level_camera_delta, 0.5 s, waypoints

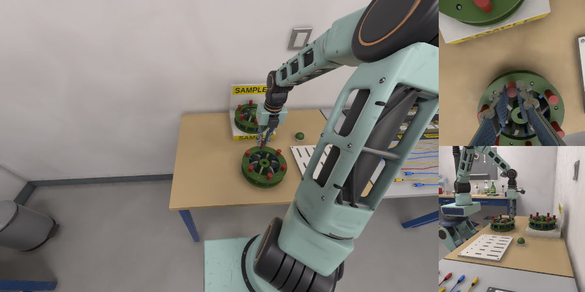R 190 549 493, 0 100 0, 100 0 5, 17. Base. Camera 1462, 0 76 65, 100 0 0

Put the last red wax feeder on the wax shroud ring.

R500516500500500500483 B500500500
